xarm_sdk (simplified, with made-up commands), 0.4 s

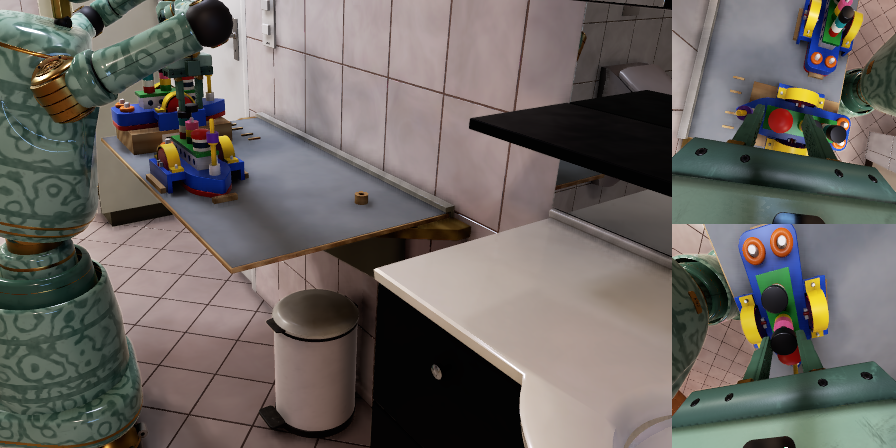R 403 -31 962, 0 -1 -100, 99 15 0, 34. L 471 332 1058, 7 -48 -88, -99 -15 0, 53. Base. Camera 100 -1590 1331, 38 83 -40, 91 -40 2
right.set_servo_cartesian([403.3, -30.8, 961.7, 179.9, 0.6, 98.8])
right.set_gripper_position(261)
left.set_servo_cartesian([471.5, 332.1, 1057.5, 179.9, -28.7, -81.5])
left.set_gripper_position(410)
base.move(0.0, 0.0, 0.0)

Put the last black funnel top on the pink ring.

right.set_servo_cartesian([403.1, -30.3, 951.0, 179.9, 0.6, 98.8])
right.set_gripper_position(242)
left.set_servo_cartesian([471.5, 332.1, 1057.6, 180.0, -28.7, -81.6])
base.move(0.1, 0.0, 0.0)
